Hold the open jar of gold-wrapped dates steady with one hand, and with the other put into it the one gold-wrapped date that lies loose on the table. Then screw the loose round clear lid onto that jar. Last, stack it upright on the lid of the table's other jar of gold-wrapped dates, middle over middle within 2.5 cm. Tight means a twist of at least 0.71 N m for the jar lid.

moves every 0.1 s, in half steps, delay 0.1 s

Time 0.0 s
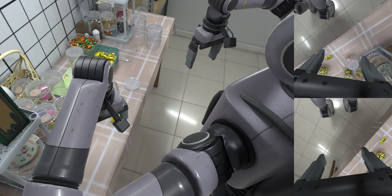C552 R556609378499600500412499452094e620566409 L479620316501600501412501452094e476575244

hold
R500506500 L500506500
R500518500e500518500 L500518500e500518500
R500536500e500536500 L500534500e500536500
R500548500e500546500 L500548500e500544500
R500550500e501546502 L500552500e501542498
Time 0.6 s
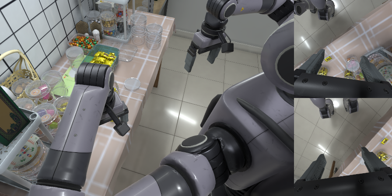C552 R555615378499600500412499452094e620570409 L479626316501600501412501452094e476578244

R500546500e501544502 L500546500e502540499
R500542500e500542500 L500542500e500542500
R500536500e499540498 L500536500e500542500
R500524500e499530498 L500524500e499538502
hold
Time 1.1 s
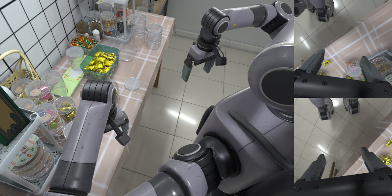C552 R555626378499600500412499452094e620582409 L479638316501600501412501452094e477590244

hold
hold
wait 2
R500500500
L497500503501500498500
L491502511505500496500e493516506
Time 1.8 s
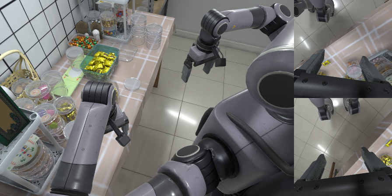C552 R555626378499600500412499452094e620584409 L479638316501600501412501452094e476592244

L483506521509498493500e488528508
L477508529510498491500e482538511
L473512537513498488500e479544522
L470516548515500486500e473556530
L466522557514502484500
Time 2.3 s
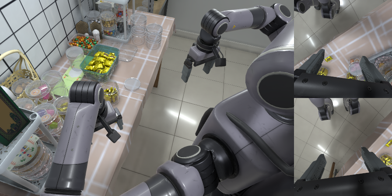C552 R556626378499600500412499452094e620584409 L475640322508599508413511451094e473600246

L466526565512502484500
Re500500500 L471532575510504485500e472558564
L476534586509508487500e473548574
L481534595507510490500e477542587
L488534599504512493500e482536599
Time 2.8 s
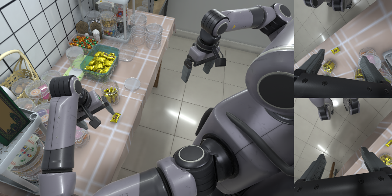C552 R555626378499600500412499452094e620584409 L467647341523596518414529457094e465615262

L495532601499516498500e488522605
L501526601497518503500e494506612
L505520600496518507500e501496608
L507512593495516512500e508484604
L507504585492516517500e515474598
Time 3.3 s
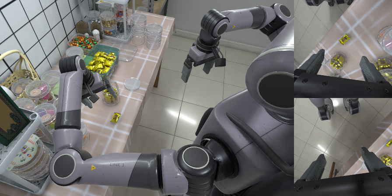C552 R555627378499600500412499452094e620584409 L466655367527595513409530470094e462620291

L507496577493516521500e519472592
L505490569494514522500e523464581
L502484558493512521500e525462566
L498480546495508520500e521470554
Re500500500 L500482535497506518500e520474542
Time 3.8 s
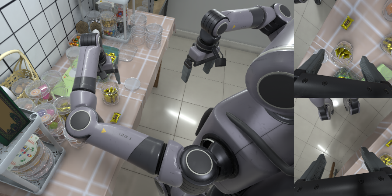C552 R555626378499600500412499452094e620584408 L467654387511599503402511481094e468612315

L499486525497506513500e516476527
L499490517498504509500e512488520
L498494509e506496507
L499500502501500502500
L500500500
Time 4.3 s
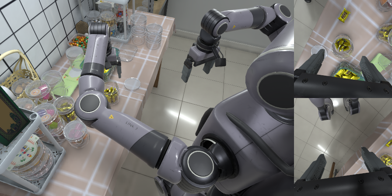C552 R556626378499600500412499452094e620584408 L467651393500600500401500485094e472607322

hold
hold
L501526502
L502552501
L502570501
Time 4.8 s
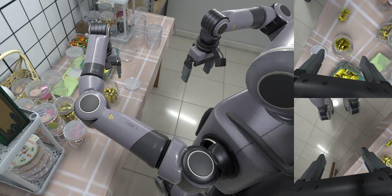C552 R556626378499600500412499452094e620584409 L467652394500600500401500485094e472608322

L501572504
L501564502
L501554502
L500546500
L500540500
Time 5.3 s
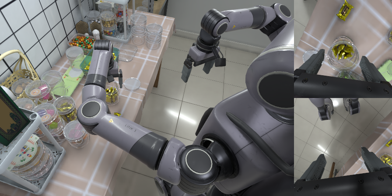C552 R555626378499600500412499452094e620584409 L467670394500600500401500486094e472616322

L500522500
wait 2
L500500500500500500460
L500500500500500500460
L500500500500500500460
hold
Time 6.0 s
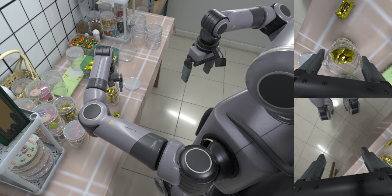C552 R555626378499600500412499452094e620584409 L467675394500600500401500486094e472619322

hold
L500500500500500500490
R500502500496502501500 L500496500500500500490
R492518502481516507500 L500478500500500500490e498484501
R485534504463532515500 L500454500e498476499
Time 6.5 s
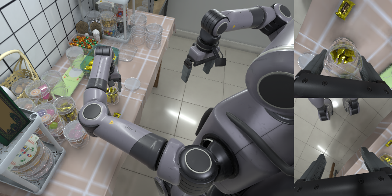C552 R555627378498600498411497454094e620584409 L467675394500600500401500486082e472619322

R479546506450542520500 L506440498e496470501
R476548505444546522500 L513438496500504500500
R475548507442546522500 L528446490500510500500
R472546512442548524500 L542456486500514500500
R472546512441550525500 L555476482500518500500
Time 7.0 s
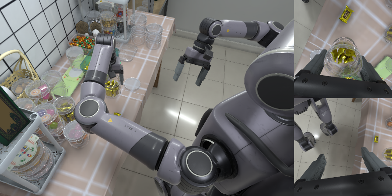C552 R549639380470585457405468501094e632604417 L471660393500600500400500490083e471612321

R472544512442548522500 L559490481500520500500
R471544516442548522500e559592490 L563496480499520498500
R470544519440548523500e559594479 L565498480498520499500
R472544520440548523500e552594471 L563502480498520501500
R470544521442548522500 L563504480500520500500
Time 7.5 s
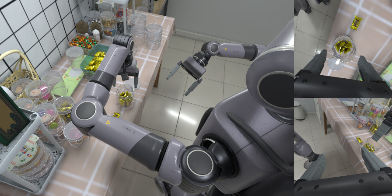C552 R541651384432545442427467560094e649630416 L488657388500600500400500509075e469611318

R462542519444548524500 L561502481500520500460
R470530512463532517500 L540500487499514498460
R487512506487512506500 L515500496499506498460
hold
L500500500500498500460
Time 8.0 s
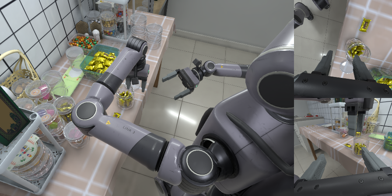C552 R535658388413516454451483586094e655650407 L499658384500600500402500521039e470612319

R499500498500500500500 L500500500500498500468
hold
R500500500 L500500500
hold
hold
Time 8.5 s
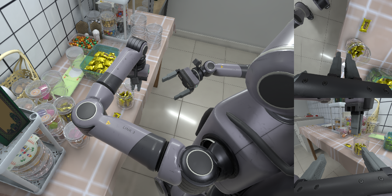C552 R535658388413516454451483586094e655649407 L499658384500600500402500520000e470612319

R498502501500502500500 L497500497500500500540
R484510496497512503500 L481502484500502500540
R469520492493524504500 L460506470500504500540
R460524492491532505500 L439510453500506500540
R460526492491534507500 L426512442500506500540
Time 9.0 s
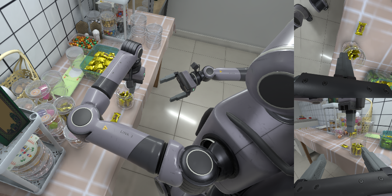C552 R530661387408513464462485591094e654651406 L493659380500600500402500522000e468612314

R460526492491534507500 L423522439500506500540
R461526494491534507500 L431536445500506500520
R462526496491534507500 L452560463
R462528496491534507500 L477578484498502501500e497520476
R454530498491534507500 L493574496e500516494
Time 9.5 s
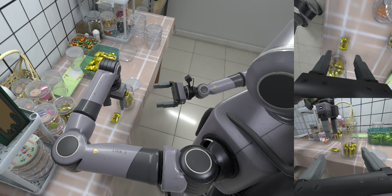C552 R520668385400505493493492599094e644651407 L476669367500600500404500526060e463616296

R446532499491534507500 L498554499
R432528502493528506500 L500528500
R425526506495522504500
R436518509496514501500
R454512507498506501500
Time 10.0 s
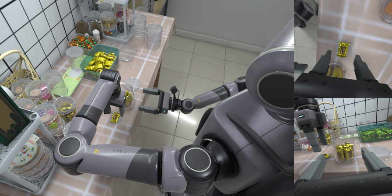C552 R503676386402500518518499598094e626660396 L476679366500600500404500527060e463619295

R474504505
hold
hold
R481498507 L501518498500502500500
R461496511 L501534498500504500500
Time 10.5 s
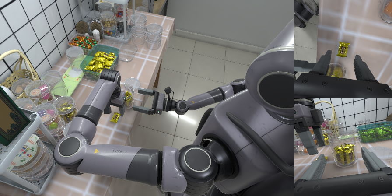C552 R498677387402500520520500598094e620661393 L476679366500600500404500527060e463619295

R453494511 L499542498
R453496511 L499540498
R453498511 L500536500
R453498511 L500530500
R457498510 L500516500
